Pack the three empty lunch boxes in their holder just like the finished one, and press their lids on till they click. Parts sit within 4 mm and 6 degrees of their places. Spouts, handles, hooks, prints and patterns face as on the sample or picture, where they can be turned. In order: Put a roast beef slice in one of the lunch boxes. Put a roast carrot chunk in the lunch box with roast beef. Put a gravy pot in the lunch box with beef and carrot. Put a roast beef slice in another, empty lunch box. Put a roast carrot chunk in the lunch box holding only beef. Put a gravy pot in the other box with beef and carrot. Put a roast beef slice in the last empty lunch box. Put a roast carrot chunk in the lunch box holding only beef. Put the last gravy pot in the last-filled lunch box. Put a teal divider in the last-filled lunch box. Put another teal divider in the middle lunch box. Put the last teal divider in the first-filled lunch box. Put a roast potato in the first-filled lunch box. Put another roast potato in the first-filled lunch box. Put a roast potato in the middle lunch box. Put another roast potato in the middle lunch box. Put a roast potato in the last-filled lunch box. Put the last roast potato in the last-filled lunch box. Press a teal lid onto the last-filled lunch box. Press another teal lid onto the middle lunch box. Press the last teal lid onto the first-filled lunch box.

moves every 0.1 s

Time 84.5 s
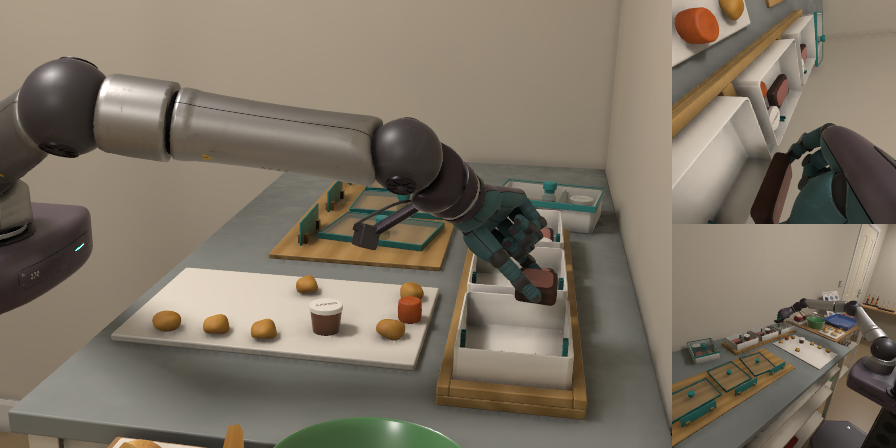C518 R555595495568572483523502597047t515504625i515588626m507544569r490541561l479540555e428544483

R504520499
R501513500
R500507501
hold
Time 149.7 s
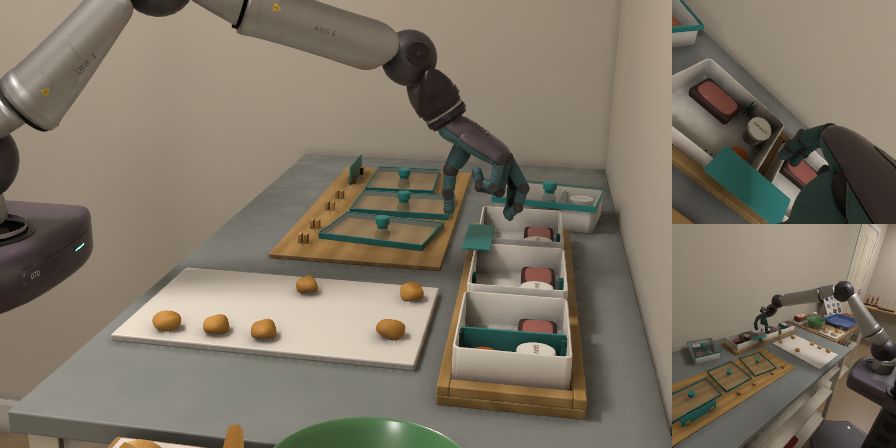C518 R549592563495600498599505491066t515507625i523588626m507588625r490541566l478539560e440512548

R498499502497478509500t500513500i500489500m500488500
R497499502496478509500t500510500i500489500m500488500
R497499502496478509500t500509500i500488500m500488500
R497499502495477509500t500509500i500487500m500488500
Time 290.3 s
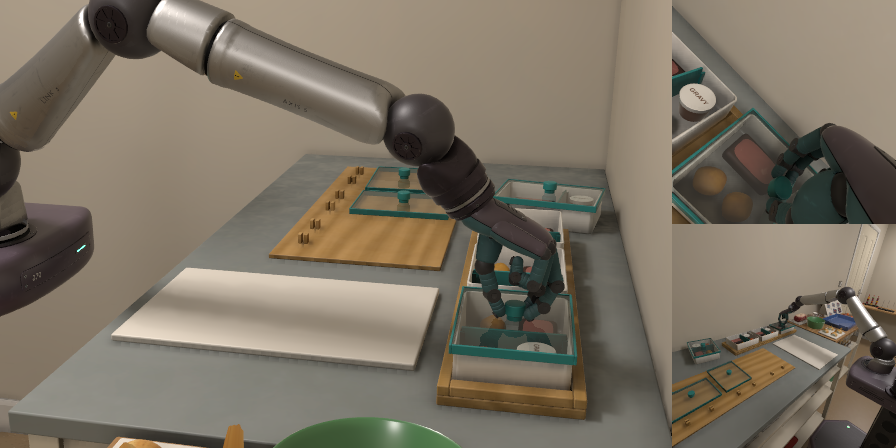C518 R548600490501600500600499499018t515531624i523563625m506563625r490542558l478541553e439521513

hold
R499497500
hold
hold
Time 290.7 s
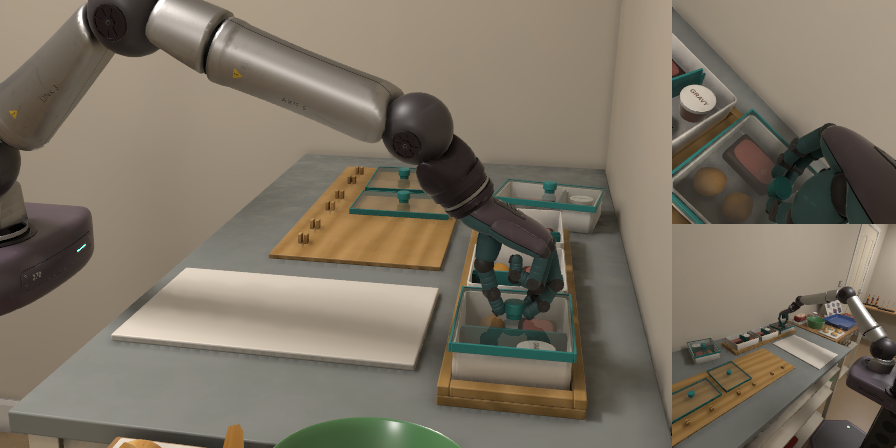C518 R548600490502600500600498499018t515531624i523563625m506563625r490542558l478541553e439520513

hold
hold
R499499500
R499501500t500506499i500499500m500497499
Rt500502500m500499500
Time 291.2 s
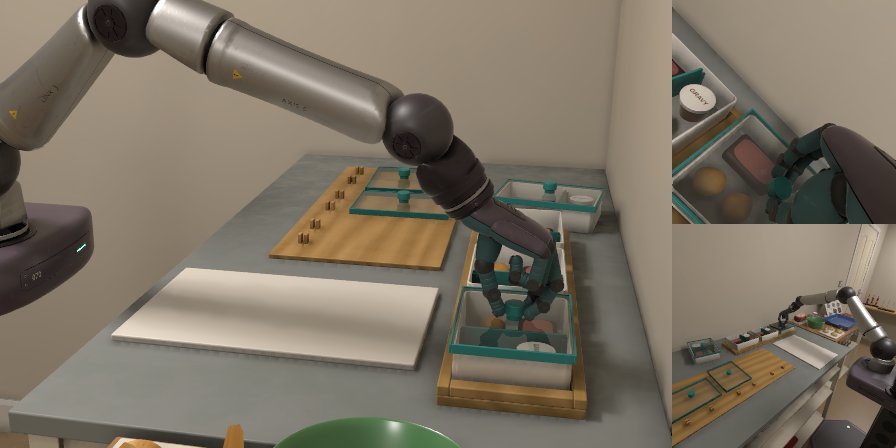C518 R548600490502600499600498499018t515530624i523564625m506563626r490542558l478541553e439521513

Rt500499500i500501500m500501500
Rt500497500i500503500m500503500
Rt500497500i500504500m500503500
Ri500502500
Rt500498500i500501500m500502500r500500502l500499502
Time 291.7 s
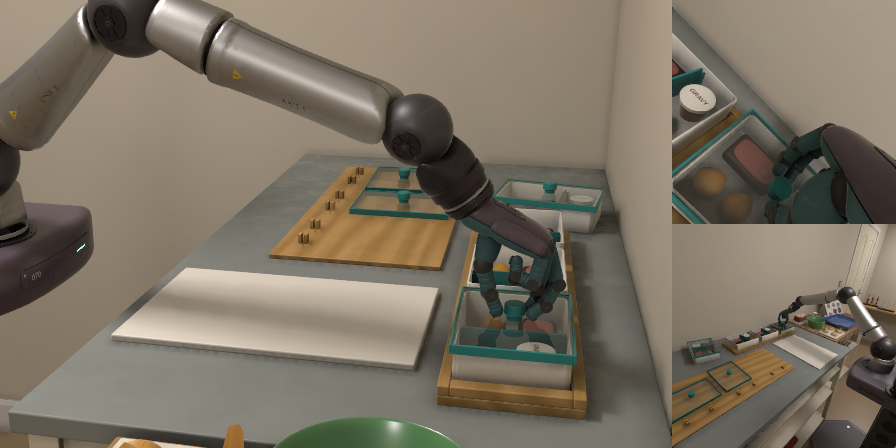C518 R548600490502600499600498499024t515527624i524567625m506567626r490542558l478541553e439521513

Rr500500503l500499504
Ri500501500r500498506l500500503
Rl500500503
hold
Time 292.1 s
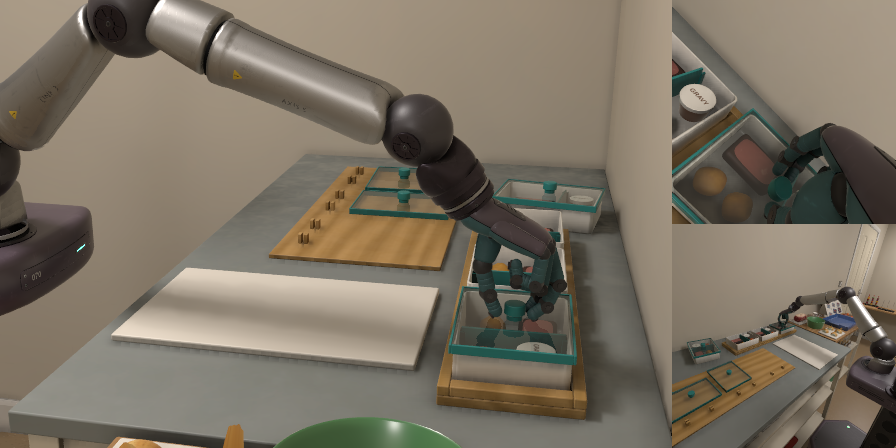C518 R548600490502600499600498499027t515526624i524568625m506568626r490541564l478541556e439521513

Rr500500502
R499498500l500500501
R499489500
R499479502t500498500i500502500m500502499l501499502
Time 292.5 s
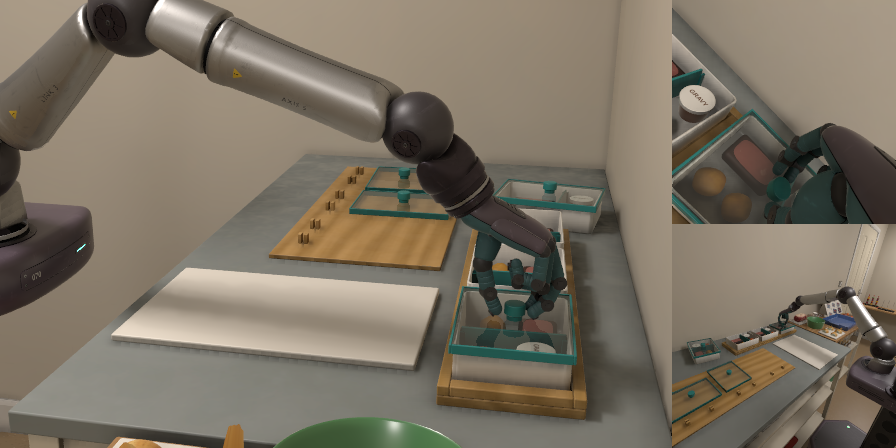C518 R548599490502600500600498499027t515526624i524568625m506568626r490541566l478540558e439520513

R498472509500498500500
R496473519500496500500t500498500m500502500
R494479536500493500500
R492487552500491500500
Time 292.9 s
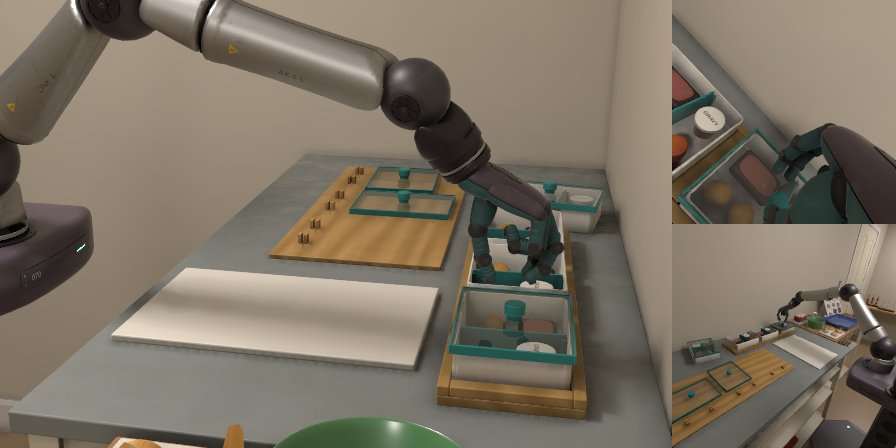C518 R547591498502600500600498504031t515524624i524570625m506570625r490541566l479539559e437516516

R491493564500489500500
R491497569500488500500
R490499572500487500500
R490500572500487500500
